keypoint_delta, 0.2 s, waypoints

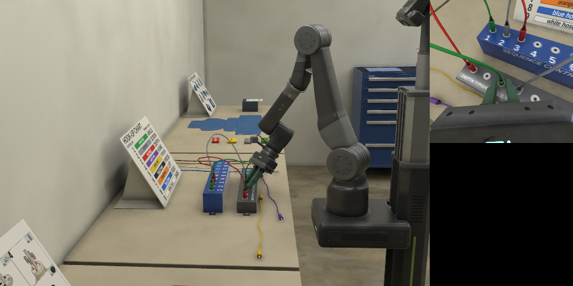R 112 618 1779, -59 76 -27, -42 0 91, 20. Base. Camera 1487, -1 25 97, 100 2 0

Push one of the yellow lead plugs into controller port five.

R520480509499499500499499500
